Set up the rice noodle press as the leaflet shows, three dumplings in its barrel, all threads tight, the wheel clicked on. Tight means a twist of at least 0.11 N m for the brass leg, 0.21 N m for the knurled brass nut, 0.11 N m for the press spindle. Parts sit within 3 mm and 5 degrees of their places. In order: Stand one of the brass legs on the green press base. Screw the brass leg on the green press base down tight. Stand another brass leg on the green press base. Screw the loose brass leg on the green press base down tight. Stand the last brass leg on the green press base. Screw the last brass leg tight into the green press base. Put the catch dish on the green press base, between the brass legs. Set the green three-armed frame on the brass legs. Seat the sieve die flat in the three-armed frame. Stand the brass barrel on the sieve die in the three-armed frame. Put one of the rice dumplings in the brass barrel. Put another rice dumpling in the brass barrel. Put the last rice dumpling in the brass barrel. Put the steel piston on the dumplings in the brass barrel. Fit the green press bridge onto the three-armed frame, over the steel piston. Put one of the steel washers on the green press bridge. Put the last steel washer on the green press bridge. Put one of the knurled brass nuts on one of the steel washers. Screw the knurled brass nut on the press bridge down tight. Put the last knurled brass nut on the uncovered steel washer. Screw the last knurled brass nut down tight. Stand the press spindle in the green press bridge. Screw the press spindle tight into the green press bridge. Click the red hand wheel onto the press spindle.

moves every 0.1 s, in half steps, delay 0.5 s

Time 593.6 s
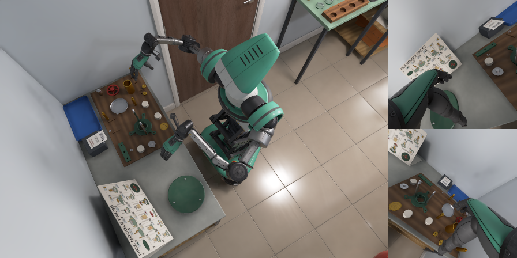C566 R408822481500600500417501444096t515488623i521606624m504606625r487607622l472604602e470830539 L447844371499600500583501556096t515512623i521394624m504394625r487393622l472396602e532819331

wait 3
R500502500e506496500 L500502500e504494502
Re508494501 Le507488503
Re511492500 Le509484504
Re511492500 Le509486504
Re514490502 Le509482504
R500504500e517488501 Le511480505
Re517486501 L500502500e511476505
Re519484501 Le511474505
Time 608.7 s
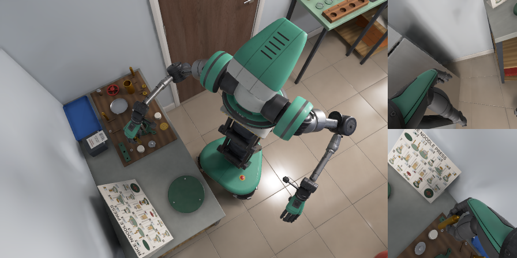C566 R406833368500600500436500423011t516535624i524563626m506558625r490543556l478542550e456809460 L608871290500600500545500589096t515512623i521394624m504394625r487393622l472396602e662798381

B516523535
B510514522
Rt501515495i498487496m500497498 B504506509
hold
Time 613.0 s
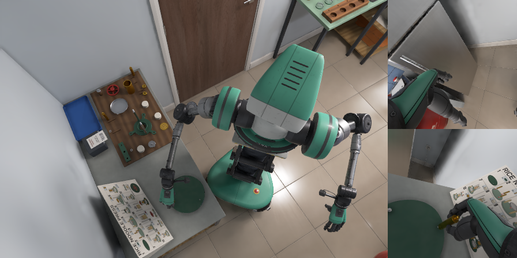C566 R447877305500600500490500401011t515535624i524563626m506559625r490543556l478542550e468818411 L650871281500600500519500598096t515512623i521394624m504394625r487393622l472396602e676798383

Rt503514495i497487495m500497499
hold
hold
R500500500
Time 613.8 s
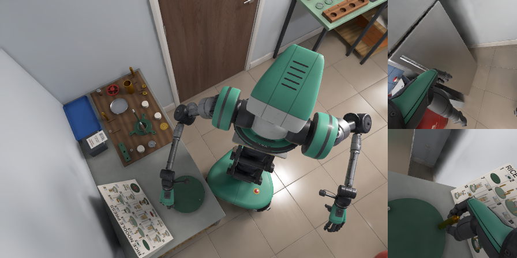C566 R447879305500600500490500401011t515535624i523563626m506558625r490543556l478542550e468819410 L650871281500600500519500598096t515512623i521394624m504394625r487393622l472396602e676798383

R506500496500592500500t506514496i498492497
R504500495499594502500
R504500495499594502500
R505500493499592502500t508514496e556522423
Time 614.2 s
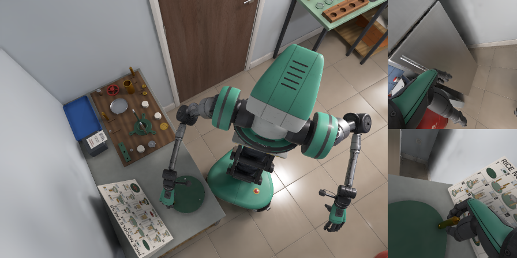C566 R446880305500600500463500407012t513533624i524560625m507558625r490543556l478542550e475824410 L649871281500600500519500598096t515512623i521394624m504394625r487393622l472396602e676798383

R505500493502592501500m499497499e516506424
R502500494502594501500e488496424
R500500494499594502500e482490419
R498500495499594502500e491486412
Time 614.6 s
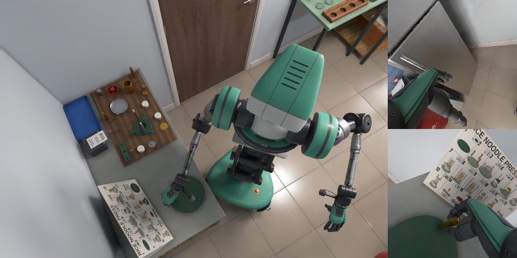C566 R446880306500600500412500453012t512533624i523560625m507559625r490543556l478542550e495835399 L650871281500600500519500598096t515512623i521394624m504394625r487393622l472396602e676798383

R498500495499588502500t506510497i499494498m500498499
R498500495502554501500t502504499i500498499m500499499
R497500497502510501500t500499500i500501500m500501500
R496500498500456500500t500498500i500501500m500501500
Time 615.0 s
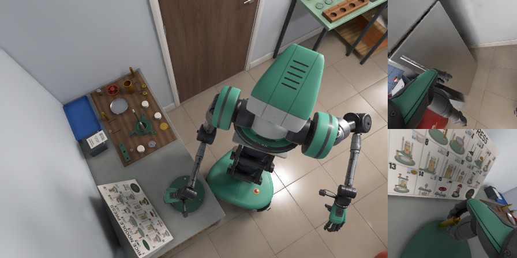C566 R447880306500600500402500520012t512533624i523561625m506559625r490543556l478542550e495835383 L650871281500600500519500598096t515512623i521394624m504394625r487393622l472396602e676799383

R496502498500416500500t501498500i500502500m500502500e470508587
R500502500501398498500t501498500i500503500m500502500
R502500501501396498500t500497500i500504500m500504500
R501500503500396500500t500497500i500501500m500503500e438476602
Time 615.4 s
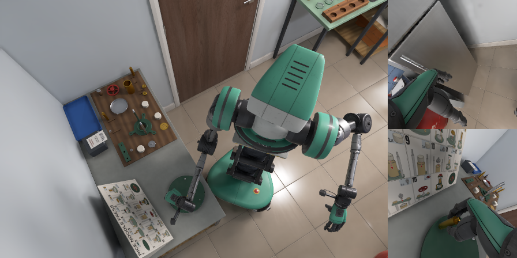C566 R447880305500600500417500556013t512533624i524562625m506560625r490543556l478542550e497833372 L650871280500600500519500598096t515512623i521394624m504394625r487393622l472396602e677799383

R501500503500396500500m500503500r500499501l500499501
R499500502499394497500t502499500i500500501r500499502l501497503
R497500501499396497500i500501500r500498506l500499504
R497498501499396497500t502500500i500501500r500499504l500499503
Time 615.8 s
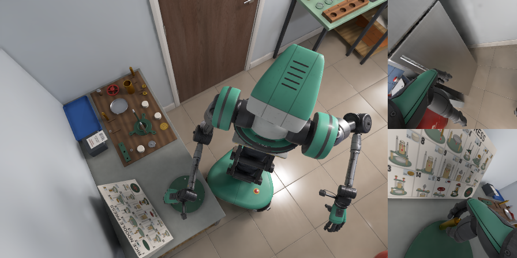C566 R447880305500600501401500490020t512529624i524565625m506563625r490543556l478542550e489833392 L650871281500600500519500598096t515512623i521394624m504394625r487393622l472396602e676798383

R497498503499398497500l500500506
R493496501499408497500r500500502
R490498502501420498500l501500504
R490498502501424498500r500500502
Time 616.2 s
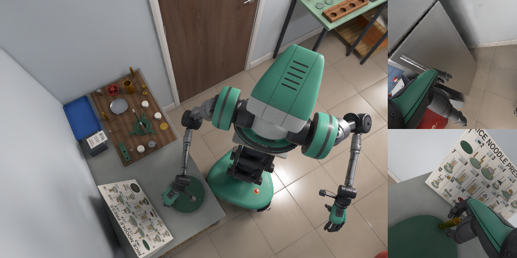C566 R447880305499600501437500422024t514527624i524566625m506566625r490541558l478539553e472823408 L650871281500600500519500598096t515512623i521394624m504394625r487393622l472396602e677798383

R493498501501424498500r500500502
R496498500501422498500r500500502
R498498499501414498500r500500502
R500500500501402498500r500500502
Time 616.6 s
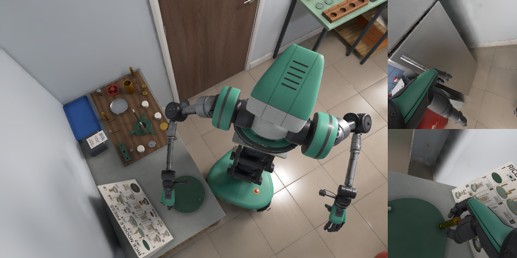C566 R447881305499600501503501400024t515527624i524566625m506566625r490541562l478539559e455805408 L650871281500600500519500598096t515512623i521394624m504394625r487393622l472396602e677798383

R500500500501396498500i500499500
R501500498503396499500
R502498501503396499500i500499500m501500500
R502498501504396500500t500501500i500499500m501499500e517476386
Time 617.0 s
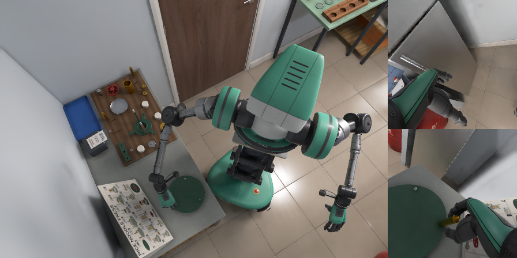C566 R447880305499600501560501420025t515527624i524567625m506566625r490541564l479539559e454806398 L650871281500600500519500598096t515512623i521394624m504394625r487393622l472396602e676798383

R499496502504426502500t500505500i500495500m500495500
R496496500m500495500
R499500502502500501500t500505500i500495500m500499500
R497500503502510501500t500504500
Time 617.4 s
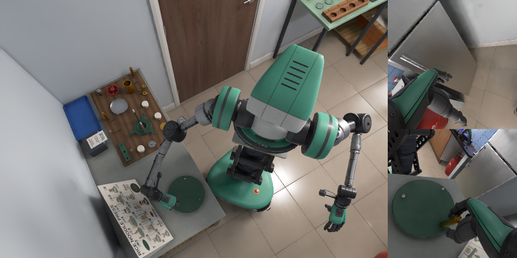C566 R447880305500600499599500486024t515527624i524566625m506566625r490541566l479539559e457808376 L649871281500600500519500598096t515512623i521394624m504394625r487393622l472396602e676799383

R497502503500538500500t500504500i499500500
R498502499500576500500t501502499i499498499m500496499
R498502499499598502500t501507498i499495499m500493498r500500498l500500498
R496500500497604501500t501511496i499491498m499490497r500500497
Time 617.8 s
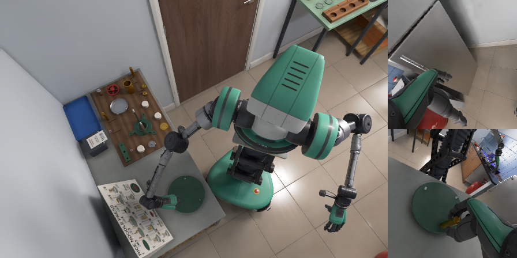C566 R447880305500600500599500517016t515532624i524562626m506564626r490541566l479539559e459805366 L650871280500600500519500598096t515512623i521394624m504394625r487393622l472396602e677799383

R496498500496606500500t501511496i499491497l501500497e483488608
R494498498497604501500r500500497
R494498498497596501500r500500497l501501498
R494498498495584502500t500510497m500493497l500500498
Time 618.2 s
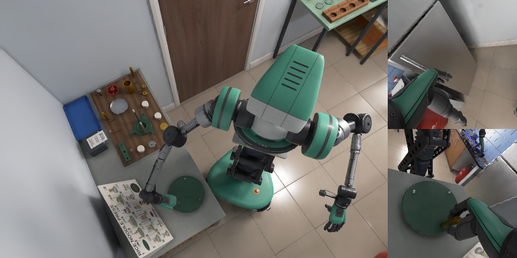C566 R447880305499600501595501470014t515534624i524562626m507564626r490541565l479539559e456807380 L650871281500600500519500598096t515512623i521394624m504394625r487393622l472396602e677799383

R494496498495576502500r500500497l500500498e495480543
R494496498497572501500t498510496l500500498
R497498497498570499500
R499498497497570501500r500501498l500501498
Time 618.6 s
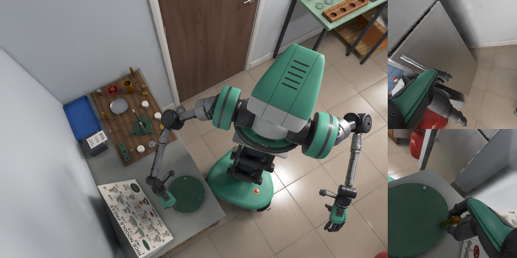C566 R448881306500600502549502413012t516535623i525562625m506562626r490541561l479540556e453803400 L650871281500600500519500598096t515512623i521394624m504394625r487393622l472396602e677798383

R500498496497582501500e551566519
R499498497499596502500
R499498497499602502500t500513496i498494498m500496498r499501499l500501499
R497498497498604504500
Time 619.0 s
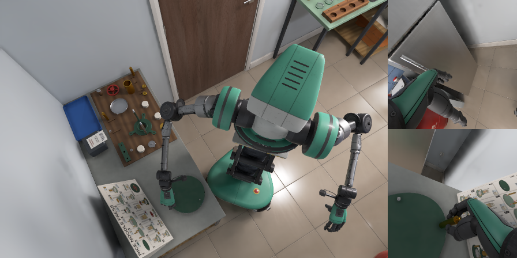C566 R448881306501600501496501400012t516534624i525561625m506561625r490540559l479540553e453802407 L650871281500600500519500598096t515512623i521394624m504394625r487393622l472396602e676798383

R497498497500604504500e576570436
R496498498501604503500r500501499
R496500498501604503500
R496498498501604503500
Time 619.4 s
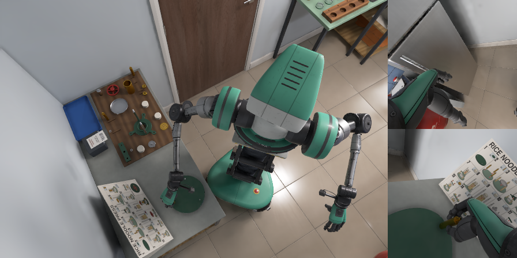C566 R447881305501600500433501426012t514534623i524560625m506561625r490541557l478541552e467818408 L650871281500600500519500598096t515512623i521394624m504394625r487393622l472396602e676798383

R498498499502602501500t502513497i499495499e546510395
R497498501502598501500t503514496
R499498502502564501500
R500498500502524501500
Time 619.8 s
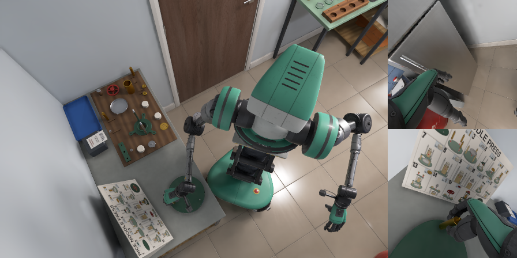C566 R447880305500600499400500495012t513533624i524559625m506561625r490542556l478542551e483831392 L650871281500600500519500598096t515512623i521394624m504394625r487393622l472396602e676798383

hold
hold
R499500502500496500500t501508498i499497499m500498500
R497500501500488500500t500501500i500499500m500499500
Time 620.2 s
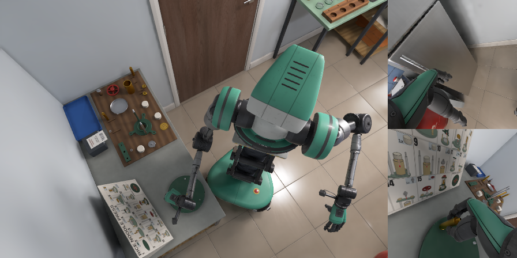C566 R447880305500600500418500557012t513533624i524559625m506561625r490543556l478542551e491832373 L650871280500600500519500598096t515512623i521394624m504394625r487393622l472396602e676799383

R497500501500452500500t500499500i500501500m500501500
R499500502501414498500t500499500i500502500m500502500
R501500503501396498500t500499500i500503500m500503500e450492605
R502502501501392498500t499499499i500504500m500504500
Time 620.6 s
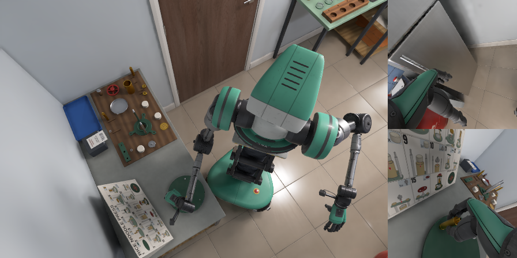C566 R447880305500600500419500559013t514533624i524560625m506561625r490543556l478542551e492832372 L650871281500600500519500598096t515512623i521394624m504394625r487393622l472396602e676798383

R502502501501392498500t499498499m500502500
R503500499501392498500i500502500e428450589
R503500499499392497500
R503500499499392497500t501500500i500502500m500501500r500499502l500499501
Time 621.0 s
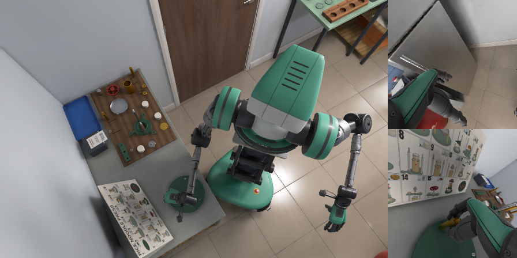C566 R447880305499600500401499511018t514529625i524561625m506563625r490543556l478542551e485832388 L650871281500600500519500598096t515512623i521394624m504394625r487393622l472396602e677798383

R502498501499394497500r500498506l501497503
R502498501499398497500l501498505
R497496501499412497500r500499503l500499503
R495496502499426497500m501501500r500500502l500500502
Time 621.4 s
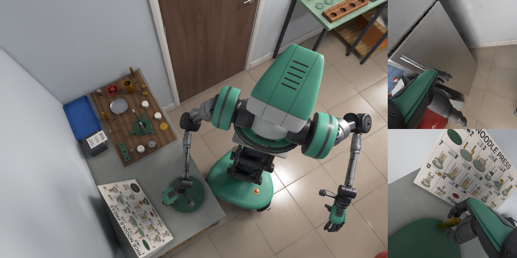C566 R446881305499600501422500437022t513527624i524564625m506565625r490543556l478542551e471822406 L650871281500600500519500598096t515512623i521394624m504394625r487393622l472396602e676799383

R495496502499432497500r500500502l500500502
R496498500500432500500
R497500501500428500500r500500502
R500500500501422498500r500500502l501500502
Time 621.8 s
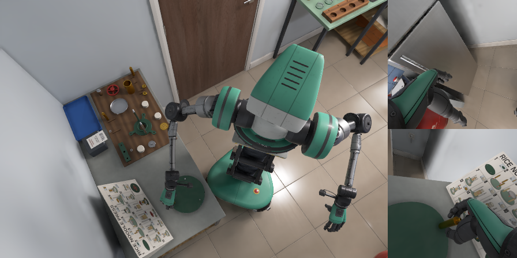C566 R447881305499600501485501401023t514528624i524566625m506566625r490541562l479539556e455804408 L650871281500600500519500598096t515512623i521394624m504394625r487393622l472396602e677798383

R503498499502412496500t501500501r500500502
R503500499502402496500
R500500500501396498500l500500501
R502500501501396498500i499498500
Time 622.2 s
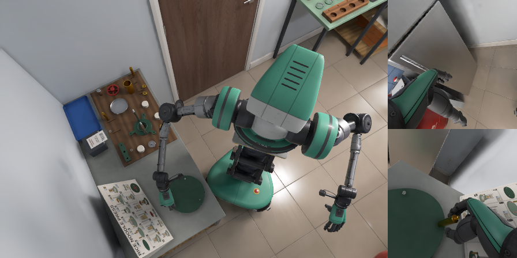C566 R447881305499600501537502407025t514528624i524567626m507566625r490541564l478539557e452801402 L650871281500600500519500598096t515512623i521394624m504394625r487393622l472396602e677798383

R502498501502396501500
R500498500504402502500t500504500i500497500m500498501e520478394
R498498499504440502500t500506500i500494500m500495501
Rt500506500m500495500
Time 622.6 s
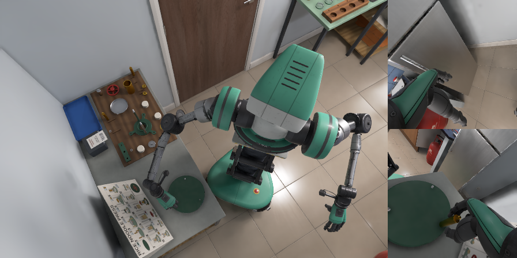C566 R447881305500600500589500454025t515527625i524567626m507567625r490541566l479539559e455806385 L650871281500600500519500598096t515512623i521394624m504394625r487393622l472396602e676798383

R499500502501502503500t500506500i500494500m500498500
R497500503499516502500t500503499i500498499m500497499
R496502500500550500500t501508497i499496498m499495497r500500498l500500498
R496502500500584500500t502512495i499494497m499491496r500500497l501500497
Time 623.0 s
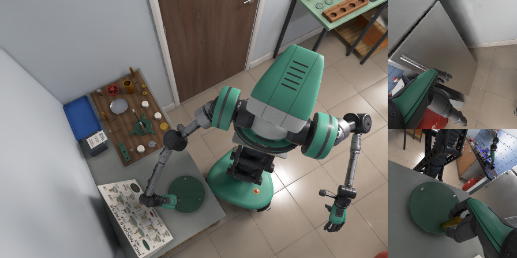C566 R447880305501600500599499517019t515530625i524564626m507565626r490541566l479539560e458804366 L650871280500600500519500598096t515512623i521394624m504394625r487393622l472396602e676799383

R496500500499602502500t502513495i499493497
R496500500497606501500t501511496r500500497l501501497e477490614
R496498500496606500500i498492498r500500497
R494498500497604501500t500510497l500500498
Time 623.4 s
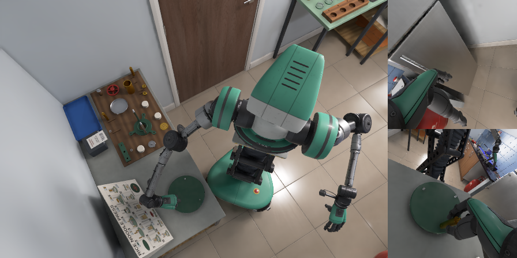C566 R447880305500600500600500501014t515534624i524561626m507564626r490541565l479539559e457805370 L650871281500600500519500598096t515512623i521394624m504394625r487393622l472396602e677799383

R493498497497590501500r500500497l500500498
R493498497497578503500
R494498498497572503500i498491497r500501497l500501498
R497498497496568500500e509504532
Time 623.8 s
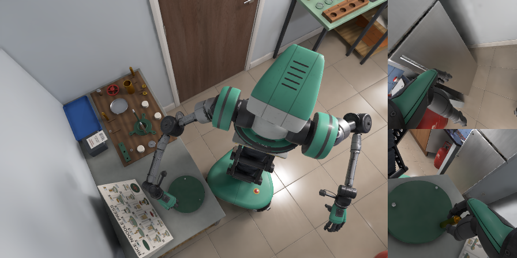C566 R448881306500600501573501432012t516536623i525562625m506563625r490540562l479540555e452804393 L650871281500600500519500598096t515512623i521394624m504394625r487393622l472396602e677798383

R500498496496566498500e533544535
R499498497497570501500t498512496m500496499r500501498l500501499e550568531
R499500497499584502500
R499500497499598502500
